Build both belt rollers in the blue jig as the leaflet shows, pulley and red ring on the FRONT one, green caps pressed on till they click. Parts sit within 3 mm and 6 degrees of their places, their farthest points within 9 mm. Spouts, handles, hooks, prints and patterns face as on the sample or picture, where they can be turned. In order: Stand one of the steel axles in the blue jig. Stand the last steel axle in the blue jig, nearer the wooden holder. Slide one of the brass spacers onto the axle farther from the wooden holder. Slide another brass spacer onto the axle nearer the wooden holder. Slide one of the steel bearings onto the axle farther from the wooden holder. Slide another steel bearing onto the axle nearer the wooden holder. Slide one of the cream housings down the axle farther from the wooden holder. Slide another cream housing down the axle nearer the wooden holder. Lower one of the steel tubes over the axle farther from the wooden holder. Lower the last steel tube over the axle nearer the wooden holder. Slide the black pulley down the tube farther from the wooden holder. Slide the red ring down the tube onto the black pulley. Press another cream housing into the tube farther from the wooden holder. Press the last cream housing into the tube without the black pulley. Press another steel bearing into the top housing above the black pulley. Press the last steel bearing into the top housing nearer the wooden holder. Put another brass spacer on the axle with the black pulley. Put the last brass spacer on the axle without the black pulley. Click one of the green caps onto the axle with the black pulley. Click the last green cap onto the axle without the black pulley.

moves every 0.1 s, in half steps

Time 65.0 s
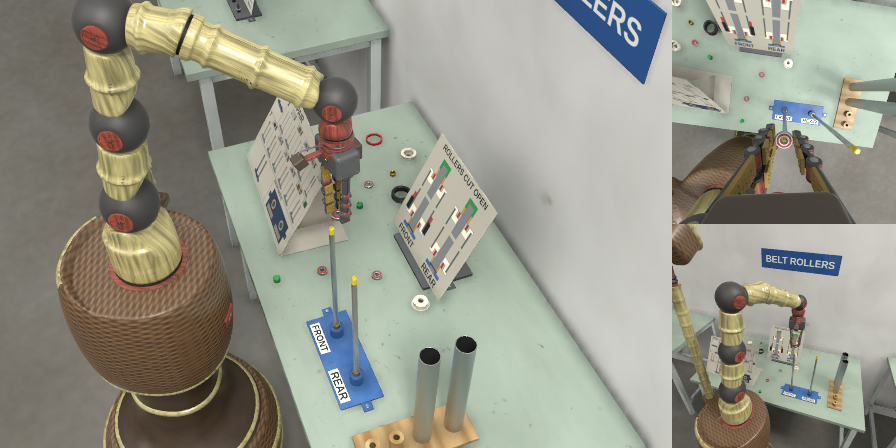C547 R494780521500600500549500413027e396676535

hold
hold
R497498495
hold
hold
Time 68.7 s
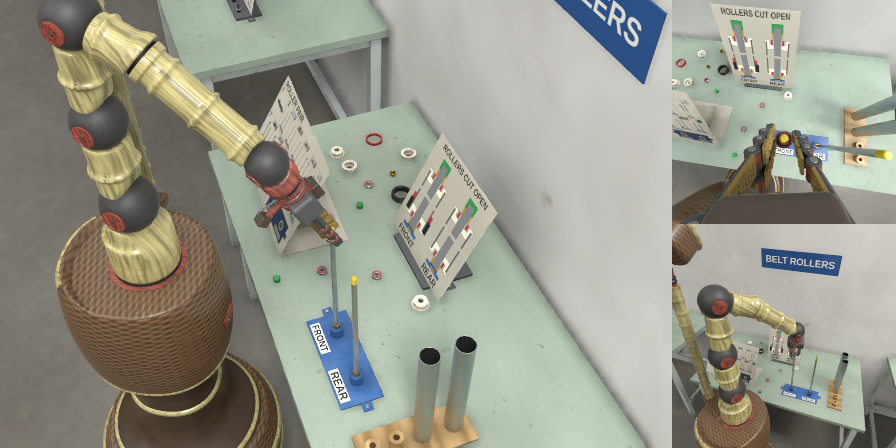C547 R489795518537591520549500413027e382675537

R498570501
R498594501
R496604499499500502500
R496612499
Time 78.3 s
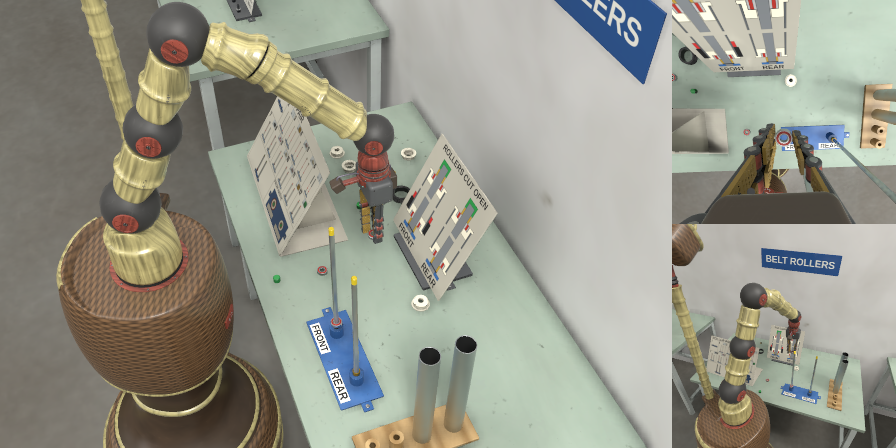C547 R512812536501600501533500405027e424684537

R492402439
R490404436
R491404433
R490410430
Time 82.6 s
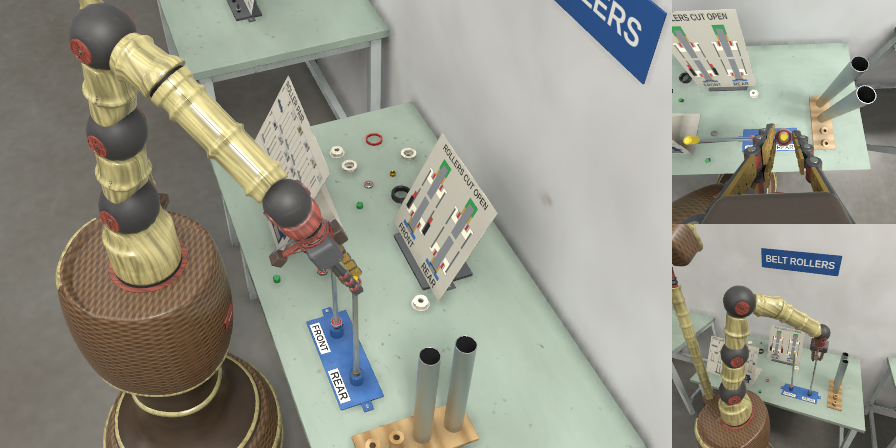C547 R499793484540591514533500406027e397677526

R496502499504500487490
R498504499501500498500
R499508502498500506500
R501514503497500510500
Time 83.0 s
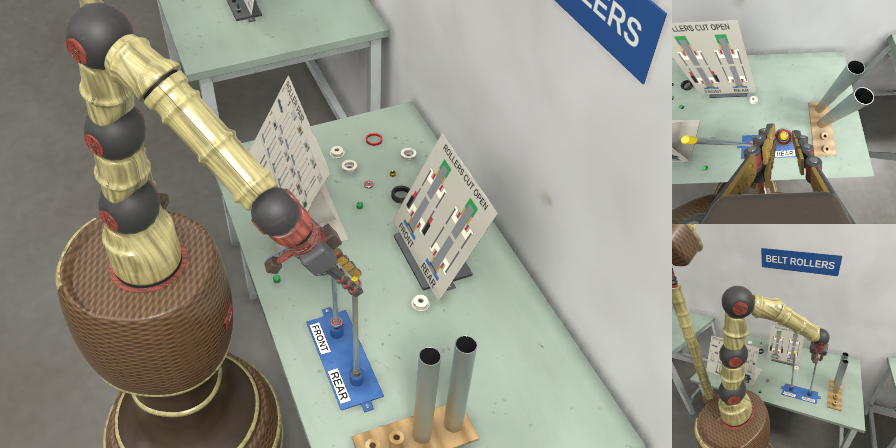C547 R499793484544589515533500405026e396677526

R499522502496500511500
R497544503
R497570503499498504500
R498596501
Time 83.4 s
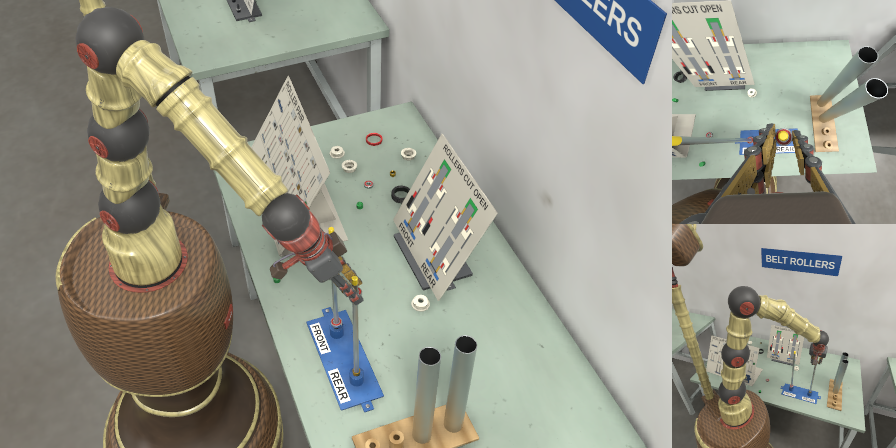C547 R499802484539591513533500406026e402679523

R500606500
R498612501
R495612503
R495614503
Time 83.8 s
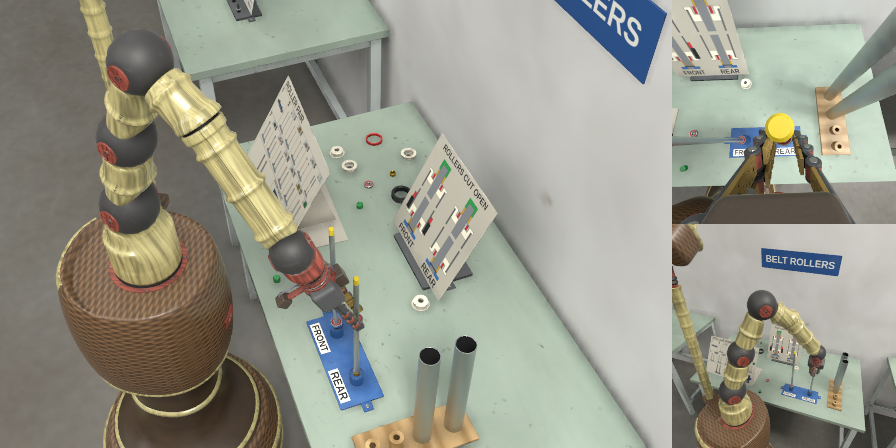C547 R499826484539591514534500406026e415684514

R498614501
R498614501
R498612501
R495608503
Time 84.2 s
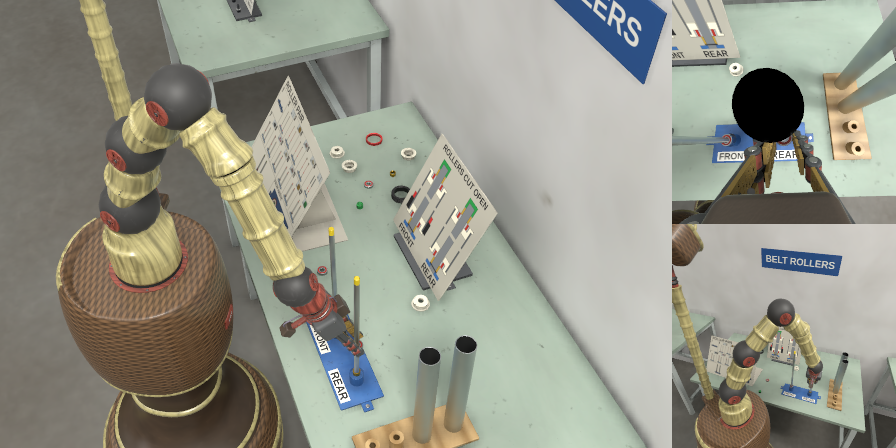C547 R499850484539591514534500406026e430695503

R497600503
R498580501
R498556501
R499536502
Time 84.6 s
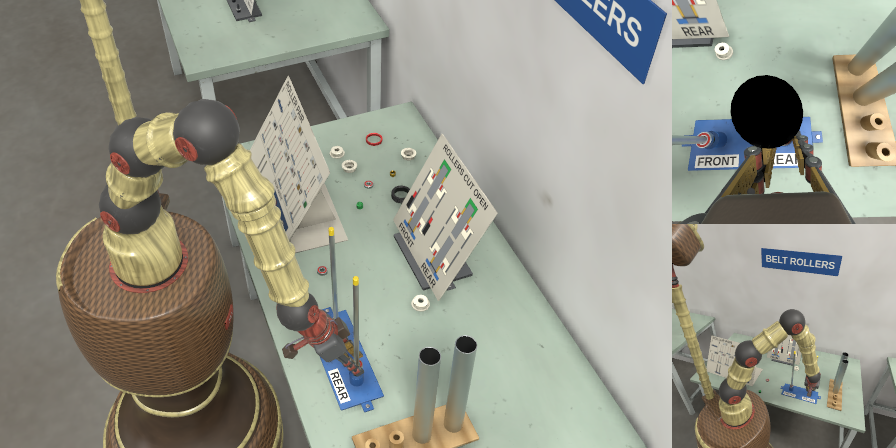C547 R499867485539591514534500406026e439707497

R499524502
R499514502
hold
hold
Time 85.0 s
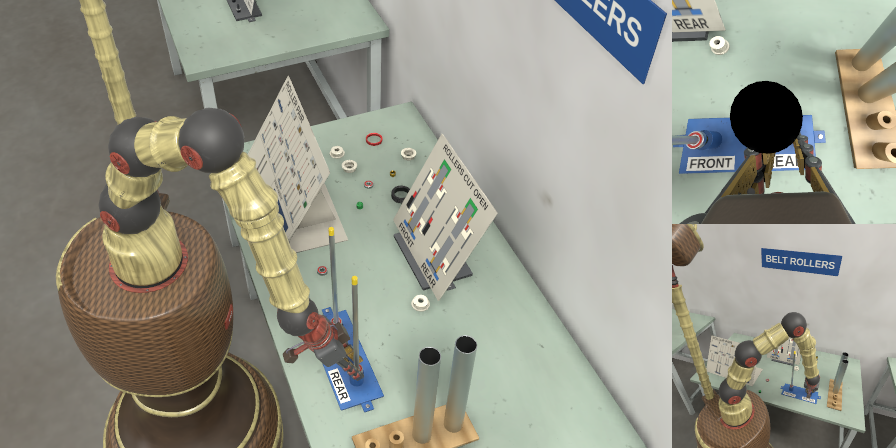C547 R499871485539591514533500406026e441710496

R499502502499500502512
hold
hold
hold
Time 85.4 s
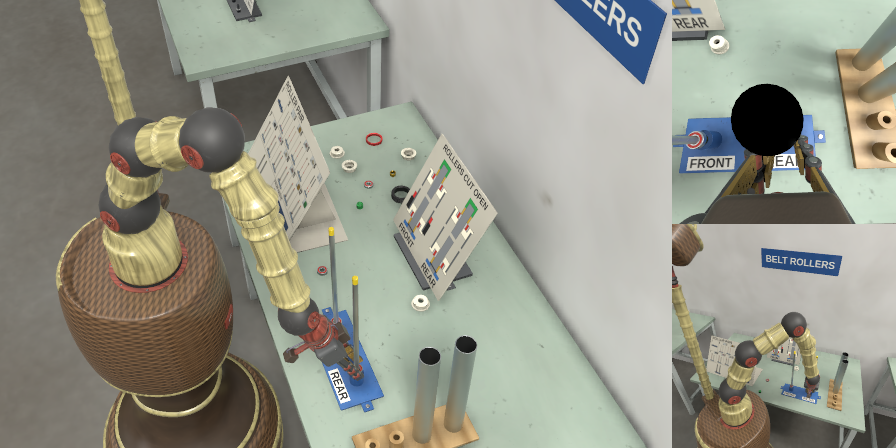C547 R499871485538591513534500406027e441710496

hold
hold
hold
hold
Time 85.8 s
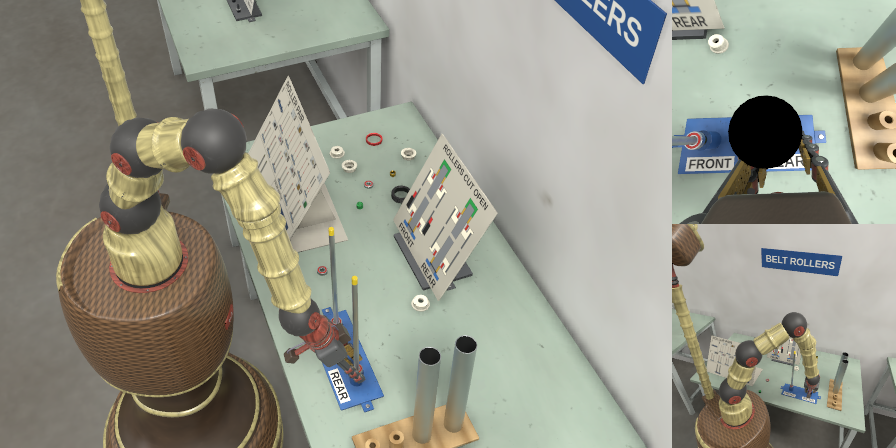C547 R499872485538591513533500406038e441710496

R498496501
hold
hold
R490488499
R477478493
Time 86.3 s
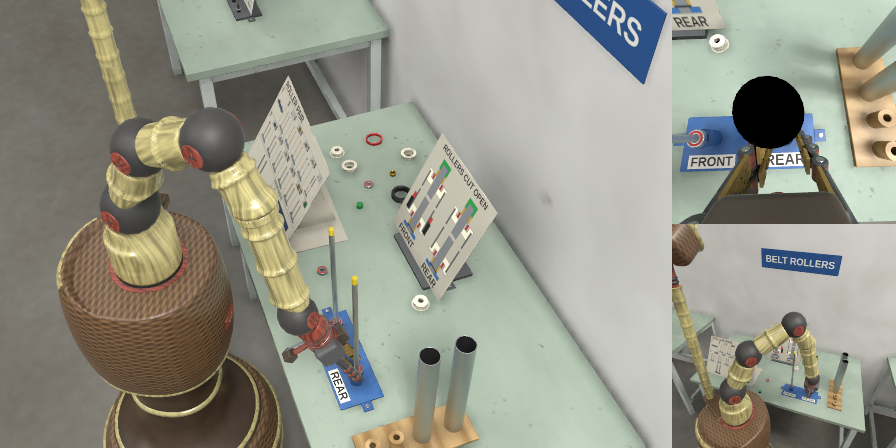C547 R498870484538592513533500406038e441710496

R459456485
R447438482501500498524
R447418482
R455402484
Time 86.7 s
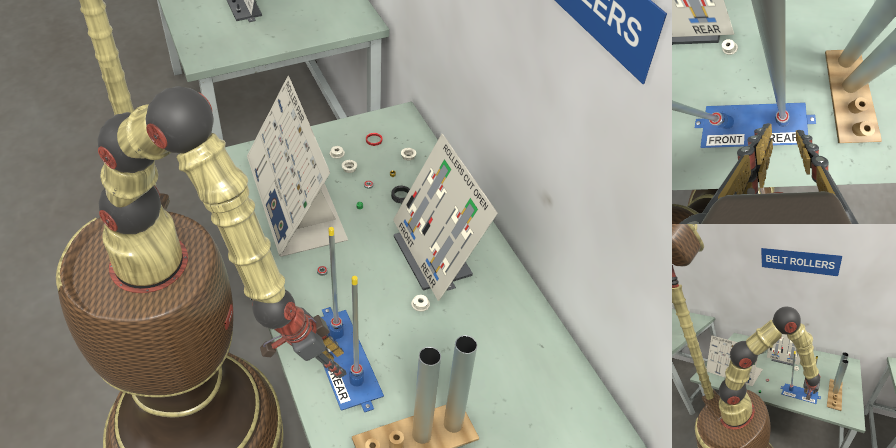C547 R487856480539591513533500406039e429700498

R467392486
R476390489
R484388491499496502500
R488388492499492504500
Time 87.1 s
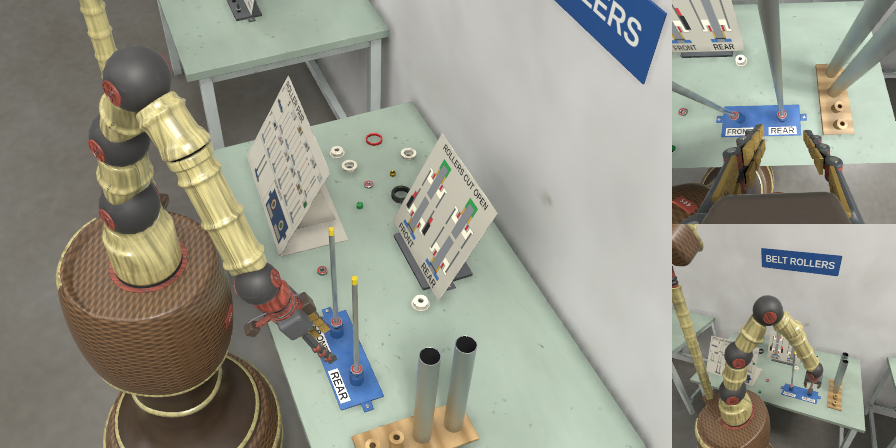C547 R483833478539591514535499406062e413686508

R492386493498488506500
R497386497500484506500
R503384499498482506500
R510386501498478506500
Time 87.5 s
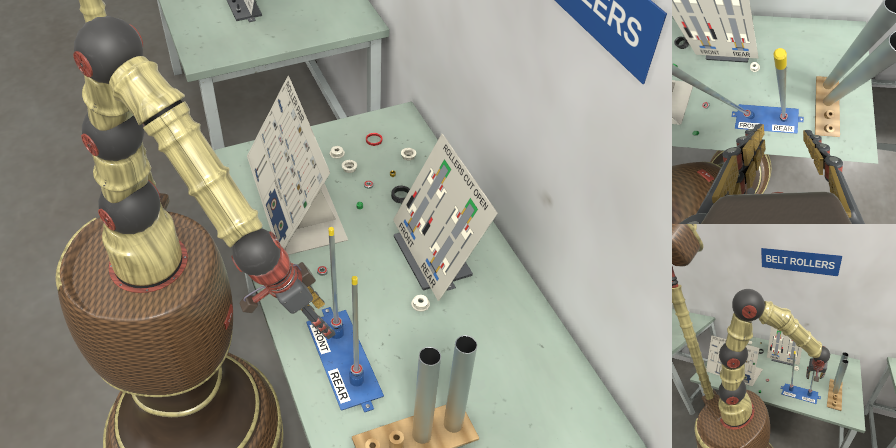C547 R482809477534593516545499411062e400679519

R519386506498476506500
R530390511498476506500
R545398522499476504500
R560410531499476504500
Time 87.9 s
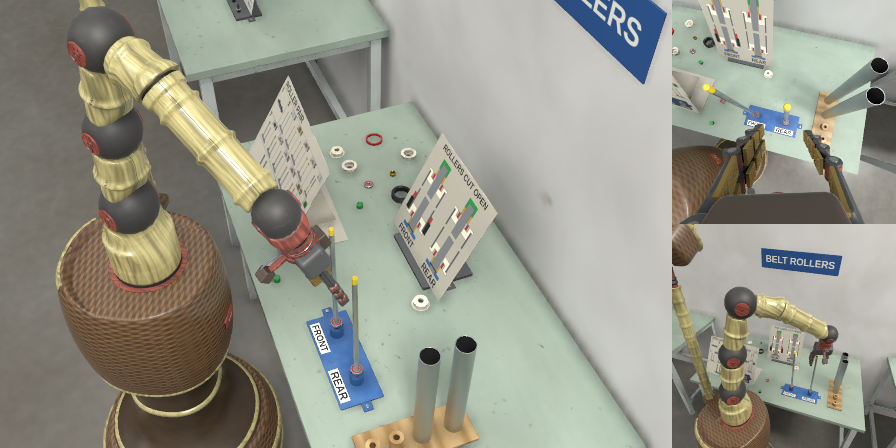C547 R490787480527594520560500420062e397678524

R575434542499476502500
R586462554500476500500
R588496561501476498500
R585522564501476498500
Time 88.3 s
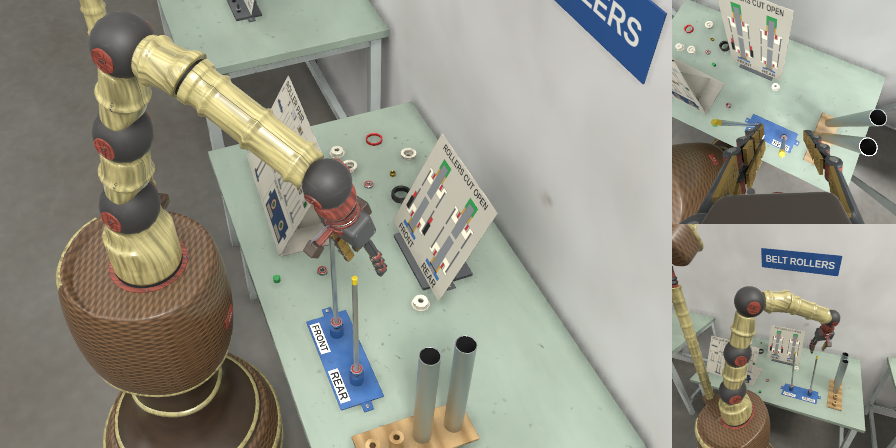C547 R508782490522595524573500432062e406679523

R574546565503478497500
R566560564503478497500
R557572559504476495500
R549580557506476495500
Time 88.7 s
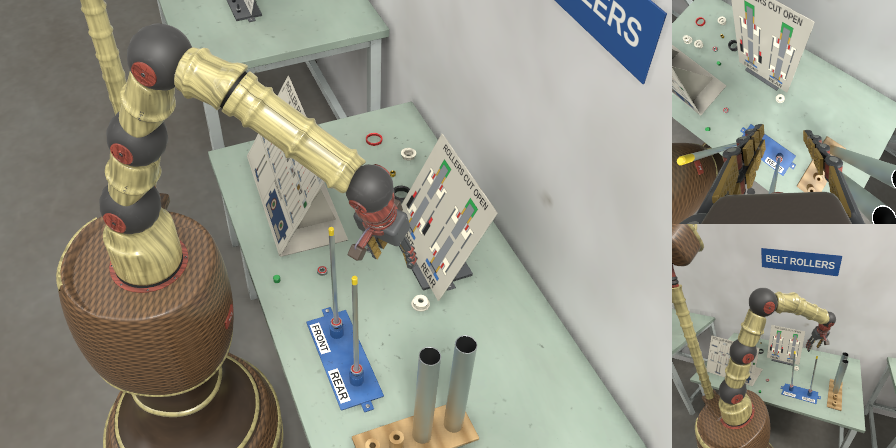C547 R522796503518594529584500445062e420684520

R542586555506478495500
R535592555506478495500
R532592552506480494500
R530594551506482495500
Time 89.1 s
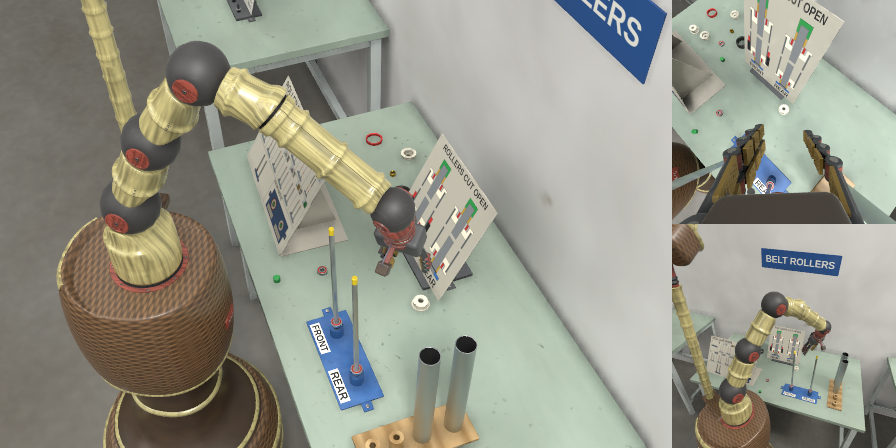C547 R530816514516592535591500459062e435692518

R527596548505486497500
R525600549503490497500
R523598549
R519598548501498498500
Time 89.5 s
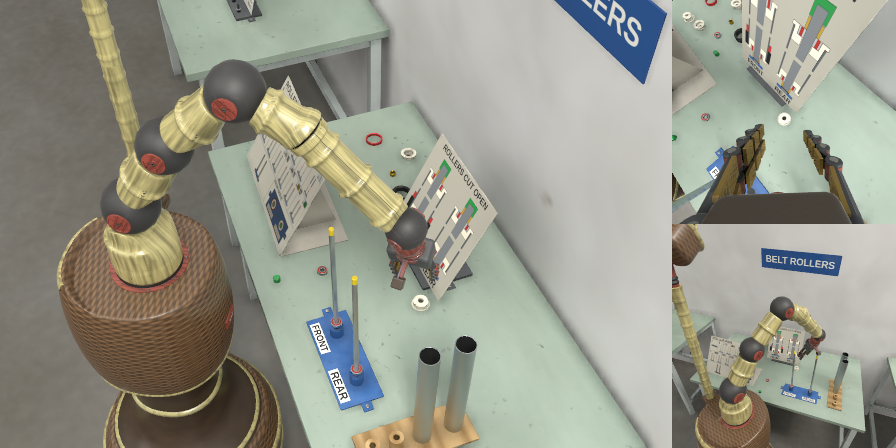C547 R536837525514592538594500465062e449702519

R517598545
R517600545
R516600545
R514596542
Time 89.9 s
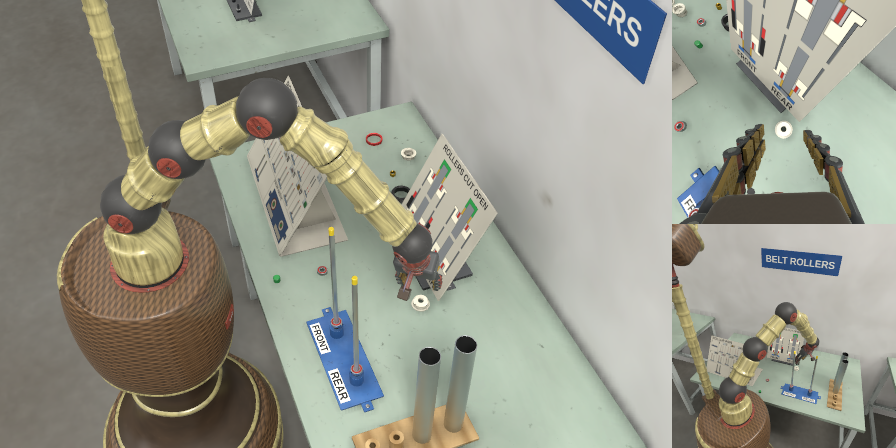C547 R540858534513592538594501465062e461713521

R512580537
R508560528
R504534516
R498514506
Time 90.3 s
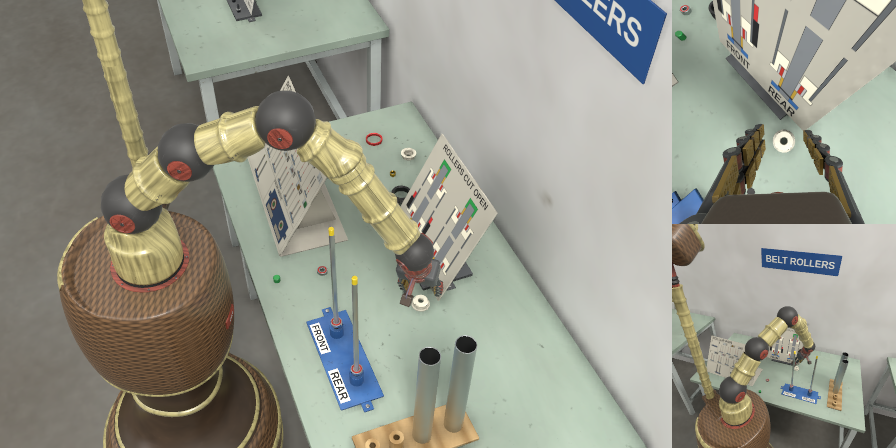C547 R542870540514592538594500465062e469722523

hold
hold
hold
hold
R497508495
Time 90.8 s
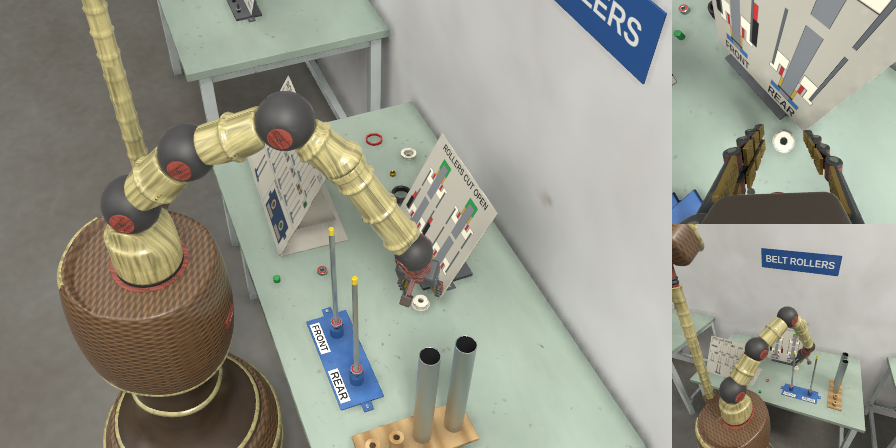C547 R542870540514592538594500465062e469723523

R494518492
R492534491
R492544491500500500483
R494540494
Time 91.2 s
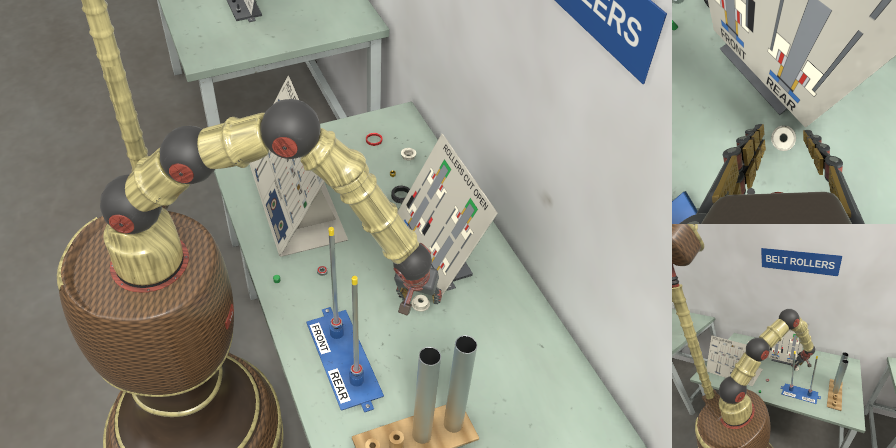C547 R541877538514592538594500465062e472728522

R499522498
R498506499501500498500
hold
R498498499501500498466
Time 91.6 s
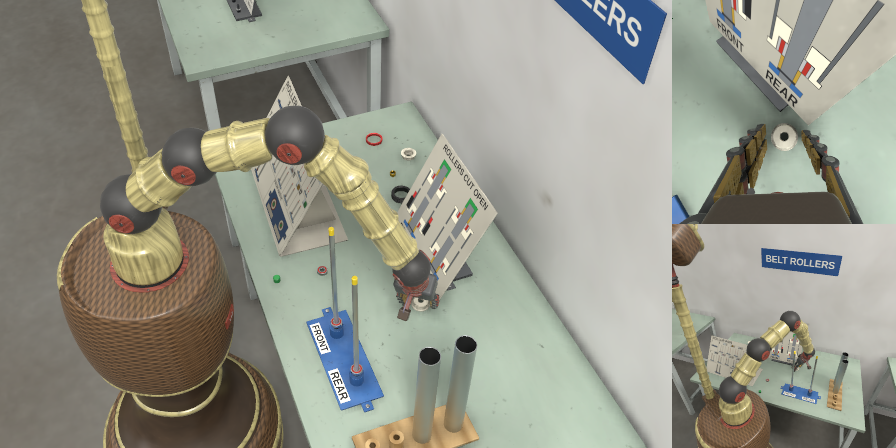C547 R541880538514591538594500465053e473730521

R501500498
hold
hold
hold
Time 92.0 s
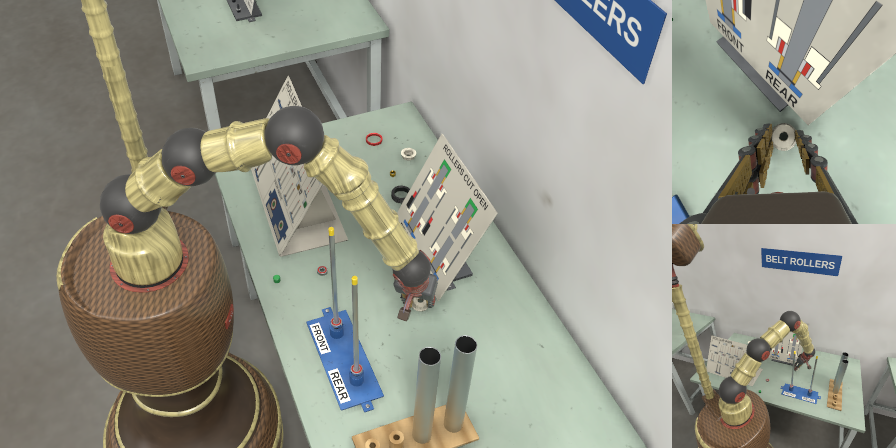C547 R541880538514591538594501465036e473730521

hold
hold
hold
R498486499
R498468499
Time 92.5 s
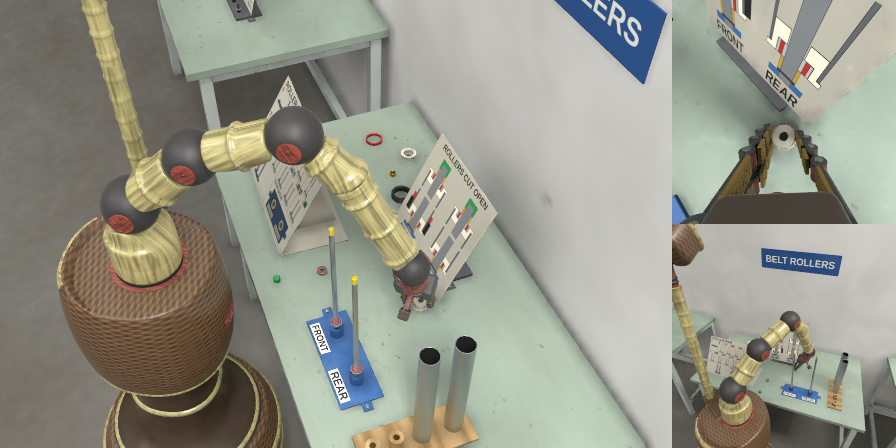C547 R541880538514591538594500465036e473729521

R496438499
R492410498
R487392494500502500500
R481386492499504502500
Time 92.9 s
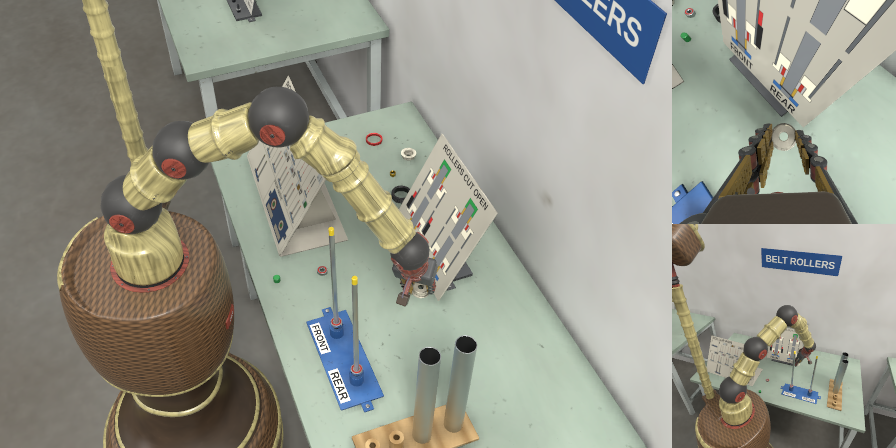C547 R540863537515591538593499464036e464717523

R476386490501510502500
R472386489501516502500
R471386487502522501500
R469384486500524500500
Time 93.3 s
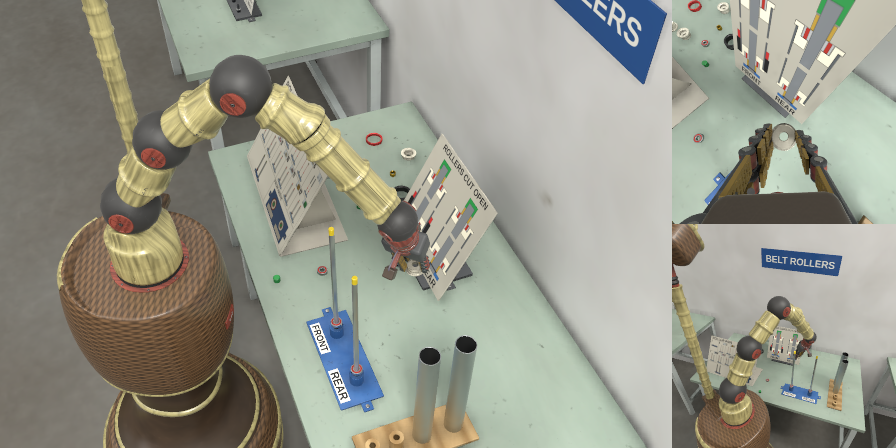C547 R535840535519591536589499454036e448701524

R468386488499526502500
R468386488501526502500
R467388486501526502500
R465388485500526500500
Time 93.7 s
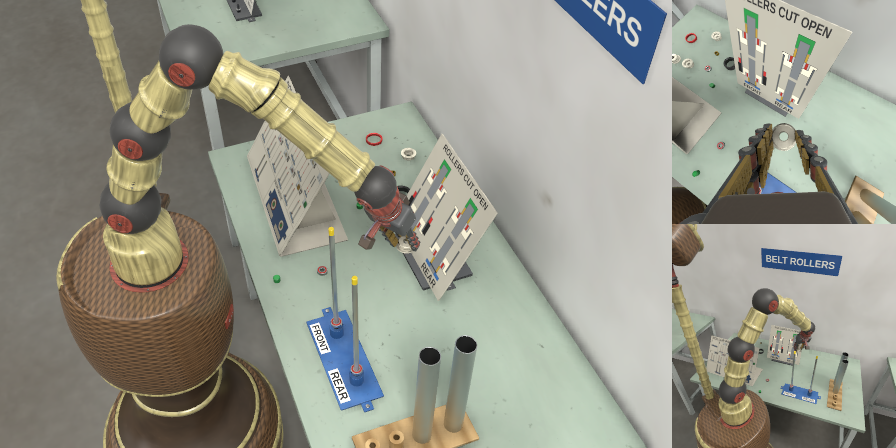C547 R528816533526591532578500437036e429688527

R462388486500526500500
R460388486501526502500
R457392483501526502500
R454394480499526502500
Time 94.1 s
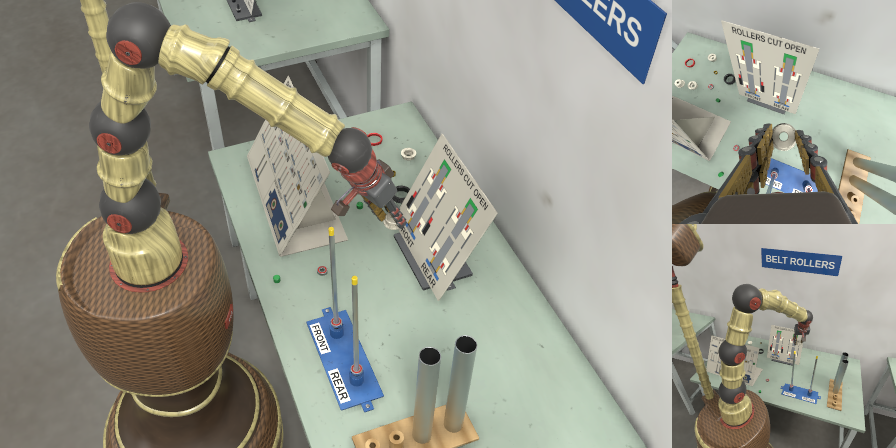C547 R520793530532591526565500424036e408680531

R444398477500524500500
R432406475500522500500
R420424469501518502500
R410444466501512502500
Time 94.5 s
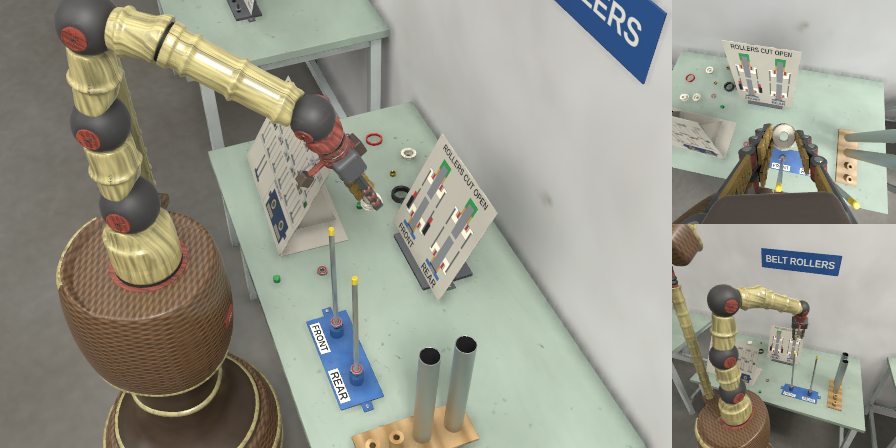C547 R509776526536591521553499415036e386676536

R411480464499506502500
R418512466
R444526477
R471526487
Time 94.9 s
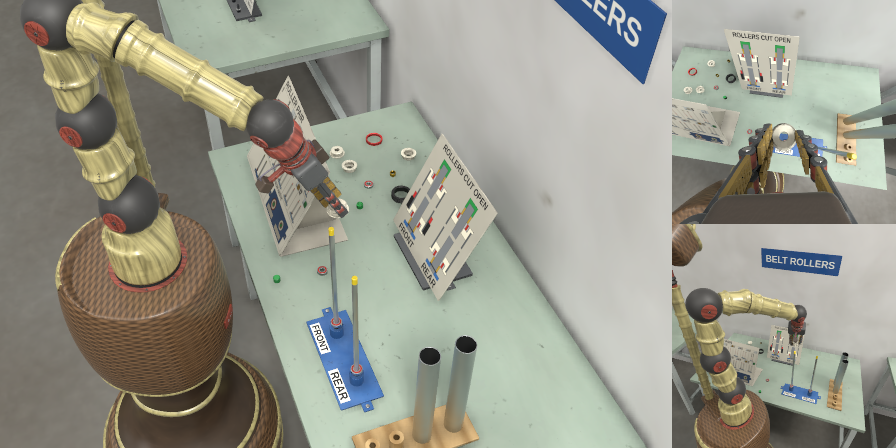C547 R490774519536591520549499413036e373676540

R489516495
hold
hold
hold
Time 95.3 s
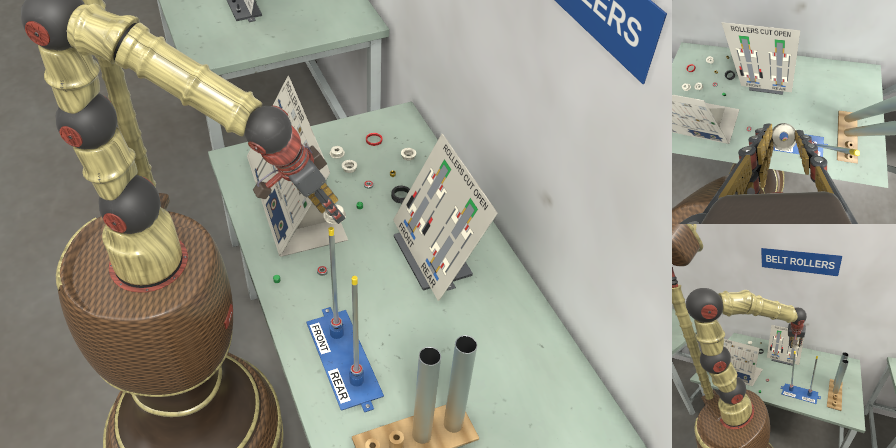C547 R489777519535591520549500413036e373676540

hold
hold
R497498497
hold
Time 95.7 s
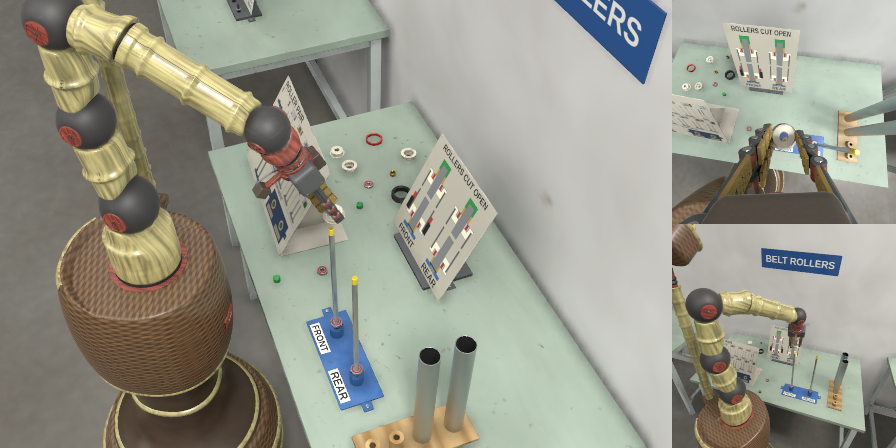C547 R489777518535591520549500413036e373676540

hold
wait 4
R495506496
R493516496
R493526496
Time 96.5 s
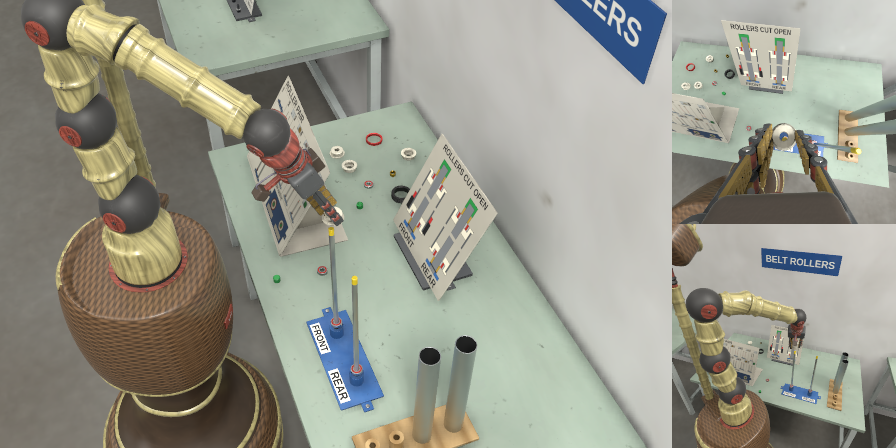C547 R488779518535591520549500413036e374676540

R492532493
R494528494
R495518496
R496510499
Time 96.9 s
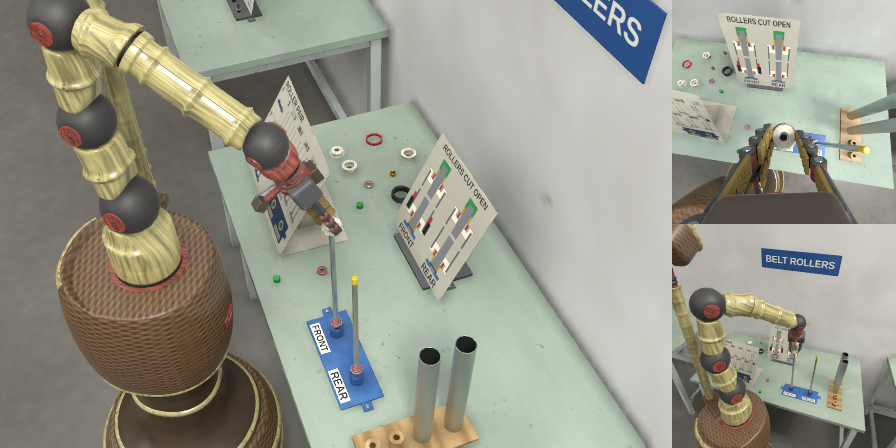C547 R488785517535591520549500413036e376677539

R498510501
hold
R498500499
hold
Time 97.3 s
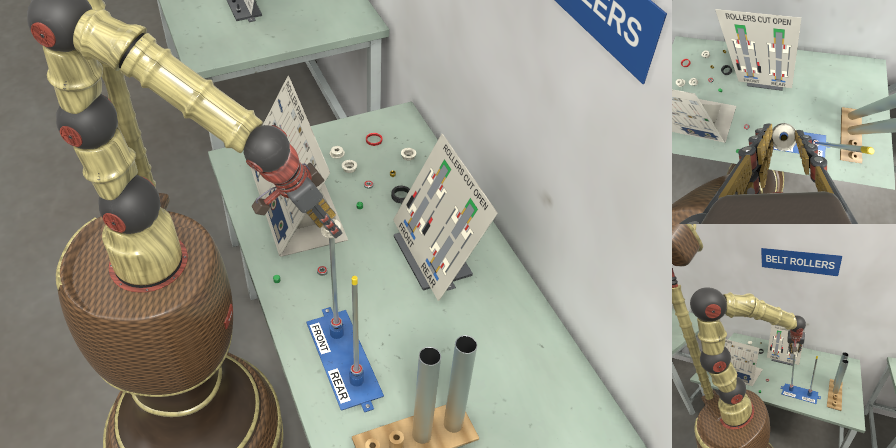C547 R488787517535591520549500413036e377677539

hold
R497510497
R499526498
R498552499
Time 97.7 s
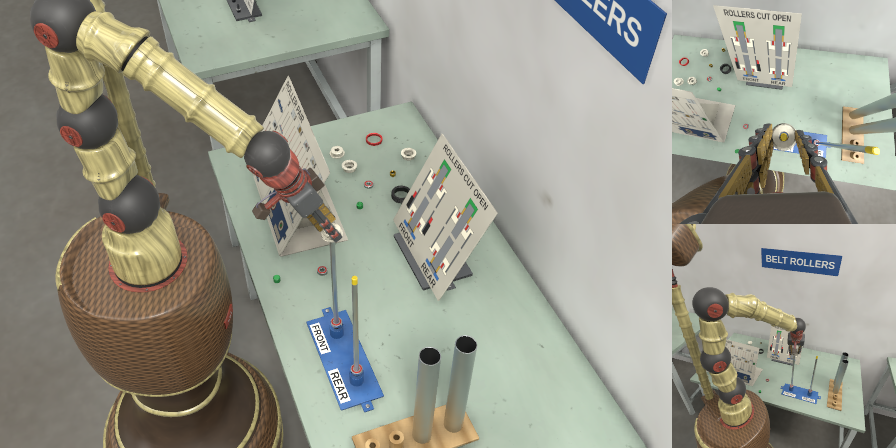C547 R488791517535591520549500413036e378677538

R498572499
R496592499e558502476
R498600499e570504469
R496604499e577512467
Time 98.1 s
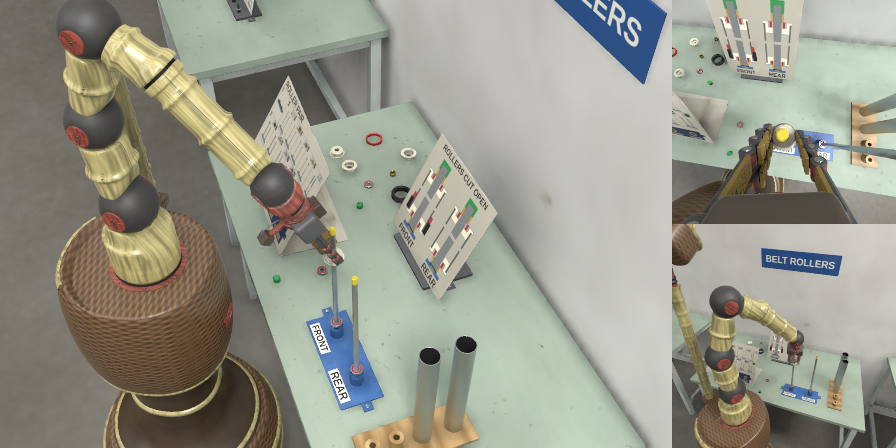C547 R488811517535591520549500413036e390677534

R496606499e582520465
R496604499e586526464
R496604499e590532465
R496604499
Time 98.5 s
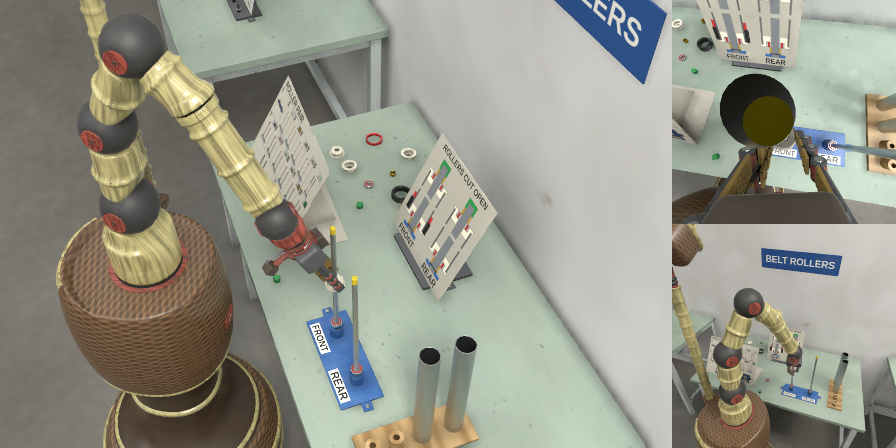C547 R488834517535591520549500413036e408682526

R496604499
R498602499
R496602499
R498590499
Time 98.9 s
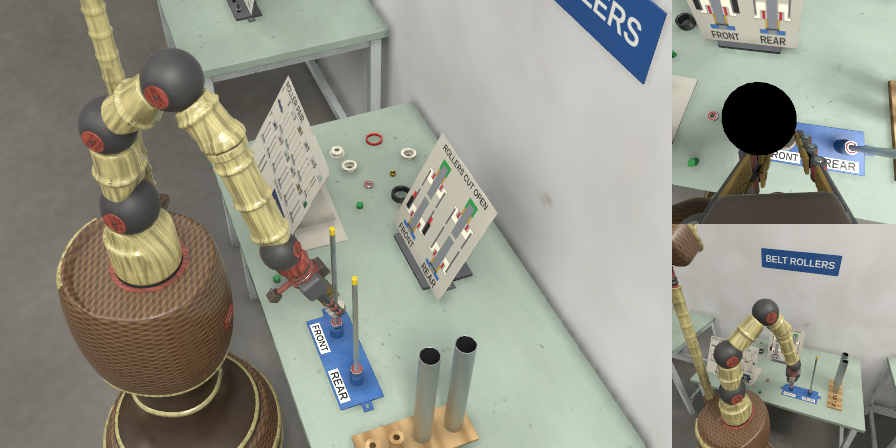C547 R488854517535591520550500413036e423696520

R498572499
R498550499
R498532499
R498526499
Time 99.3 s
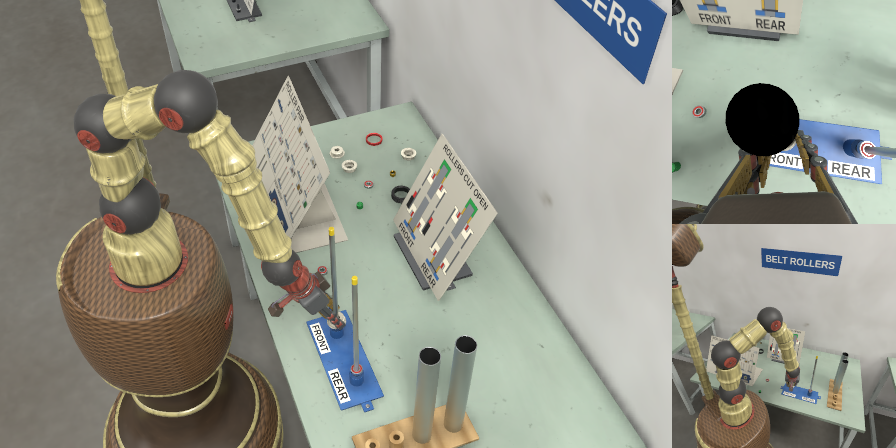C547 R488867517536591520549500413036e428706518

R498528501
R496540501
R496548501499502504500
R497548501
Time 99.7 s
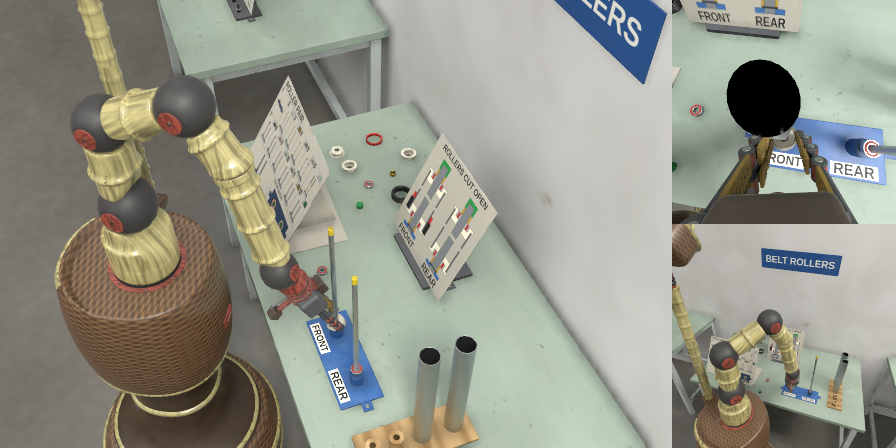C547 R487869517537591521549500413036e428709517

R503500499500500500500
hold
hold
hold
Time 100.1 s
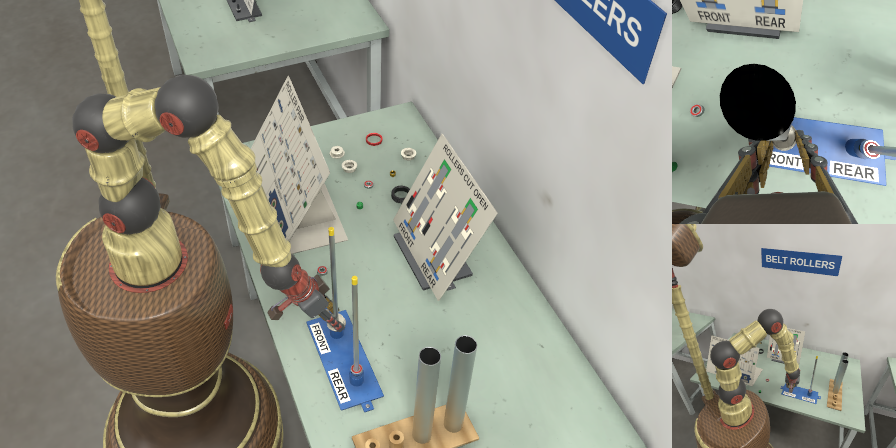C547 R487869517536591521549500413036e428708517

hold
hold
R500498500
R500496500
R500494500500500500512
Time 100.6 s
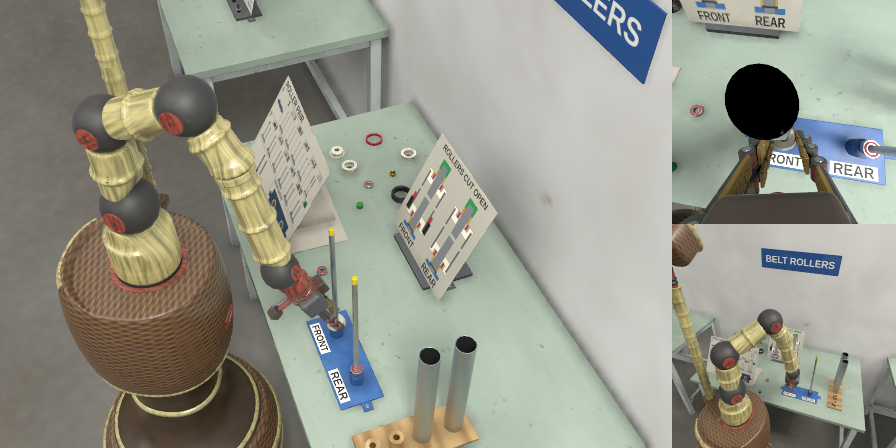C547 R487869517536591521549500413036e428708517

hold
R500494500501500498500
hold
hold
